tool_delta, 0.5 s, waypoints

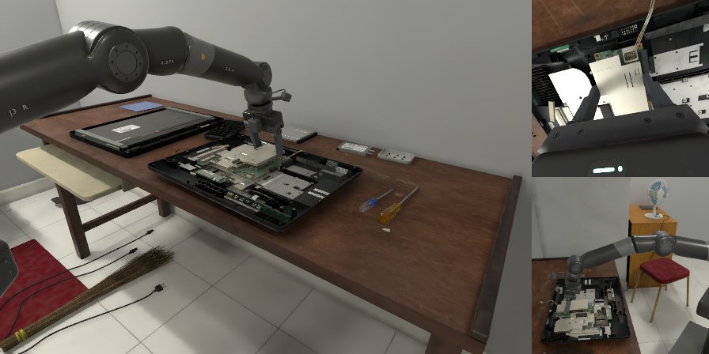R 7 358 938, 15 97 19, 77 0 -64, 77. Camera 414, 0 44 90, 100 0 0

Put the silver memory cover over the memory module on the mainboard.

R495502514500500502489
